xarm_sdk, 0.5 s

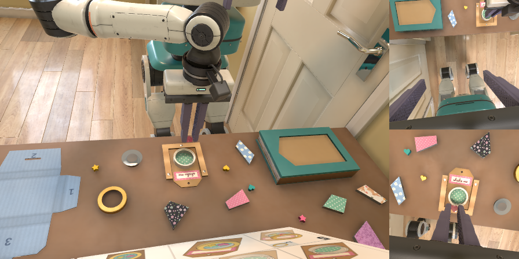R 495 -155 77, 0 1 -100, -8 -100 -1, 15. L 319 20 310, 0 0 -100, 0 -100 0, 128. Camera 869 -306 509, -64 28 -71, 26 96 13
right.set_servo_cartesian([495.3, -155.4, 76.6, -179.7, 0.1, -4.7])
right.set_gripper_position(99)
left.set_servo_cartesian([319.2, 20.2, 310.1, -179.9, 0.0, 0.1])
left.set_gripper_position(850)

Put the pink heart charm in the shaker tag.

right.set_servo_cartesian([510.9, -156.5, 42.8, -179.8, 0.2, -5.3])
right.set_gripper_position(82)
